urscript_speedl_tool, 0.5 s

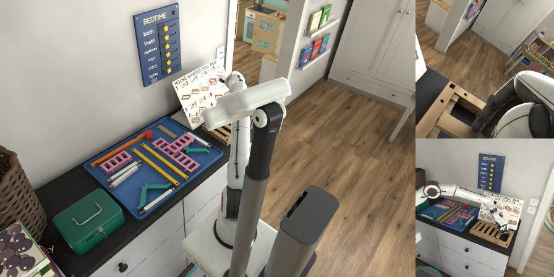R 243 1012 1404, 1 100 2, 75 -2 66, 3, tips 20 53 176, 33 75 178, 9 81 179, -15 61 80, -31 59 72. Base. Camera 1086, 1 67 75, 100 -2 0

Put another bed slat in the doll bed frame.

speedl(in_tool([-0.001, -0.006, 0.006, -0.01, -0.05, 0.00]), a=5)
rq_move(255)
set_thumb([0.000, 0.000, 0.000])
set_index([0.000, 0.000, 0.000])
set_middle([0.000, 0.000, 0.000])
set_ring([0.000, 0.000, 0.000])
set_little([0.000, 0.000, 0.000])
set_base([0.000, 0.000, 0.000])
